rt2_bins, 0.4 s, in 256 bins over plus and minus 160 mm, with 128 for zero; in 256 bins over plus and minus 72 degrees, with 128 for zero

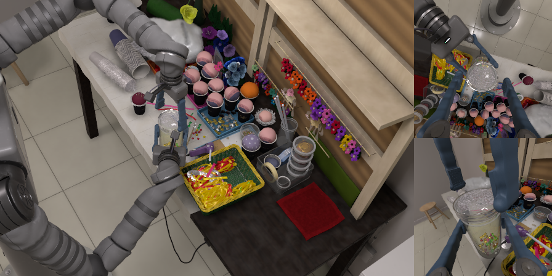R 547 38 946, 37 88 -31, 92 -39 0, 77. L 543 35 1031, 0 -1 -100, -31 95 -1, 100. Camera 182 -908 2234, 28 54 -79, 92 -38 7

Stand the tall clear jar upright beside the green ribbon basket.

0 129 127 132 128 128 128 116 113 177 171 116 129 146 50
